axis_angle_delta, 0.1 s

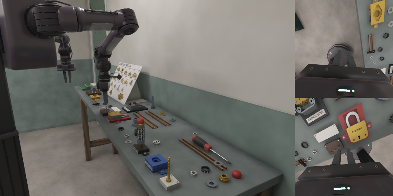R 407 -41 93, 0 0 -100, -64 -77 0, 18. L 381 362 171, 0 0 -100, 77 -64 0, 18. Base. Camera -245 -999 411, 70 67 -26, 69 -72 -1

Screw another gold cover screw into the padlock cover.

right position: 0.1 0.7 0.0; rotation: 0.00 0.00 1.00 25.0
left position: 0.0 0.0 0.0; rotation: 0.83 -0.56 0.02 0.1
base: 0.0 0.0 0.0
